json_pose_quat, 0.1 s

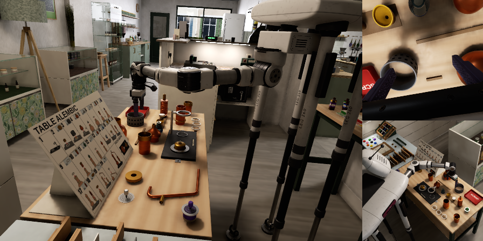R 746 -321 108, 0 0 -100, 38 93 0, 110. Base. Camera 922 867 511, -31 -88 -35, -95 31 6
{"arm": {"position": [0.746, -0.321, 0.108], "rotation": [0.002, -0.192, -0.981, 0.000], "gripper": 0.110}, "base": [0.000, 0.000, 0.000]}

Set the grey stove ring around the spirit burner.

{"arm": {"position": [0.752, -0.377, 0.110], "rotation": [-0.002, -0.193, -0.981, 0.000]}}
